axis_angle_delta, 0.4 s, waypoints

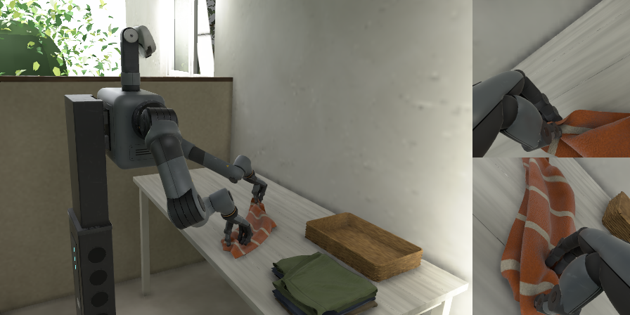R 396 -174 826, -9 -2 -100, 98 16 -9, 43, tips 17 17 124, 26 76 124, 6 76 125, -15 76 121. L 693 93 853, 0 0 -100, -99 -12 0, 0, tips 15 -34 123, 24 -48 124, 6 -52 127, -13 -47 121. Base. Camera -339 -1333 1548, 51 82 -27, 85 -52 4

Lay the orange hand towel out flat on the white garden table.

right position: -1.8 0.5 0.0; gripper: 4.3; thumb: 0.0 0.0 -0.1; index: 0.0 0.0 0.1; middle: 0.0 0.0 0.0; ring: 0.0 0.0 0.0
left position: 0.5 0.0 0.0; rotation: -0.28 -0.96 0.04 0.1; thumb: 0.7 -3.8 -1.9; index: -0.2 2.2 -1.2; middle: 0.0 1.7 -1.0; ring: 0.0 0.0 0.0
